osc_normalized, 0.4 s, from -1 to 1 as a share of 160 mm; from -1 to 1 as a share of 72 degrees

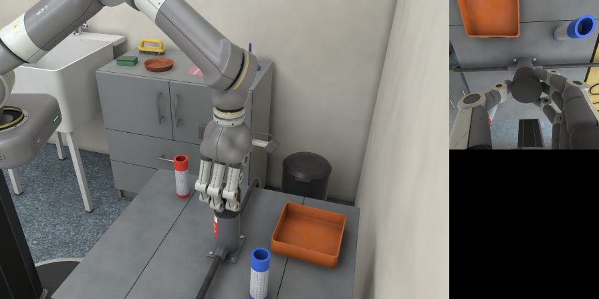R 639 -211 158, -1 -1 -100, -41 -91 1, 51, tips 0 -33 175, 30 27 176, 0 41 179, -30 24 176. Camera 632 -916 696, 0 85 -52, 100 0 0

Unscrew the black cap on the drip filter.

[-0.016, -0.002, 0.004, -0.001, 0.001, 0.664, 0.53, 0.000, 0.000, 0.000, 0.000, 0.000, 0.000, 0.000, 0.000, 0.000, 0.000, 0.000, 0.000]
